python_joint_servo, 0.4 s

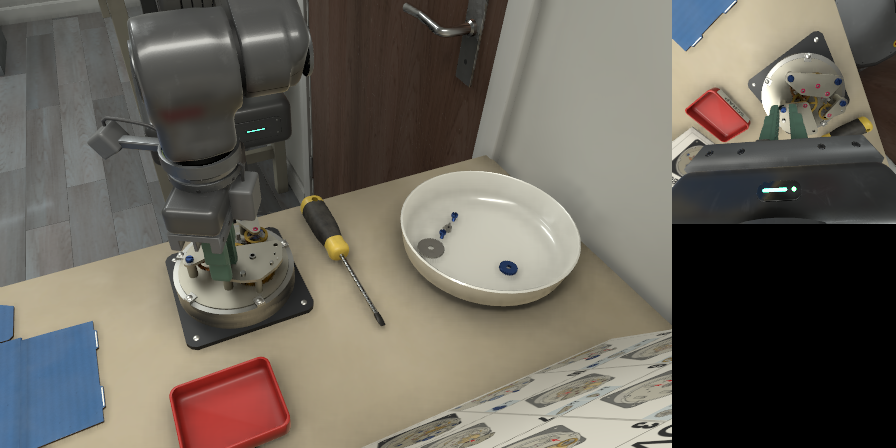R joints 1 42 81 0 58 116, 585 -74 75, -1 0 -100, -89 45 1, 14. Torso joints 460. Camera 975 -101 485, -68 27 -69, 36 93 1
arm.servo_j([0.017, 0.729, 1.410, 0.002, 1.007, 2.016])
arm.gripper.move(0.014)
torso.move(0.460)

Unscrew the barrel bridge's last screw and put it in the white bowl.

arm.servo_j([0.017, 0.727, 1.419, 0.001, 0.991, 2.117])
arm.gripper.move(0.000)
